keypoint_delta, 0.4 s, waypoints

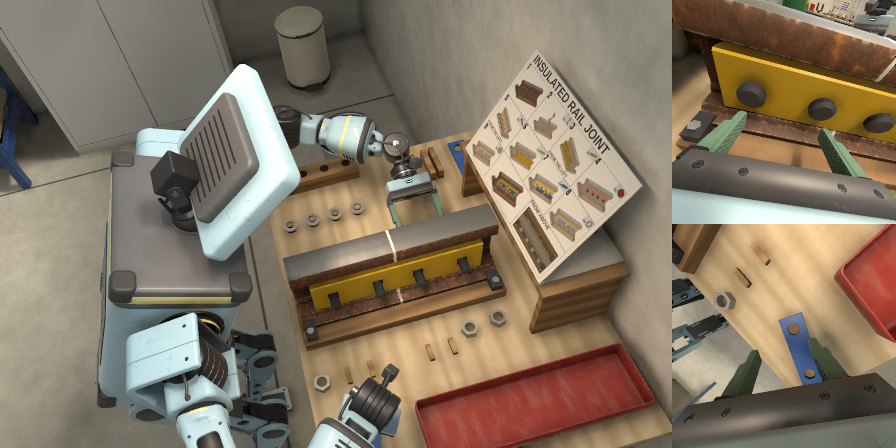R -83 1209 400, -15 97 17, 95 19 -26, 66. L 72 1218 908, 22 42 -88, -97 -1 -25, 100. Base. Camera 1316, -9 79 60, 99 12 0

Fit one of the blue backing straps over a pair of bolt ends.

R470509473533522451540490470 L500500500 B500500500
